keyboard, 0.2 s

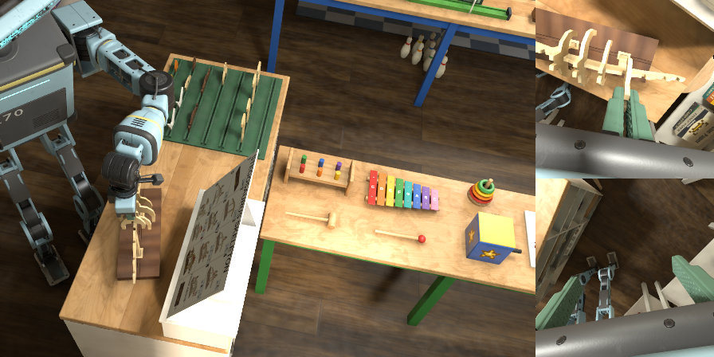R -680 1194 657, 0 100 0, -79 0 -61, 110. L -251 1308 799, 1 100 1, 10 1 -100, 5. Base. Camera 1567, 8 81 58, 100 -9 0

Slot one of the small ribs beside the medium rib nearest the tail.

L> f17 x5
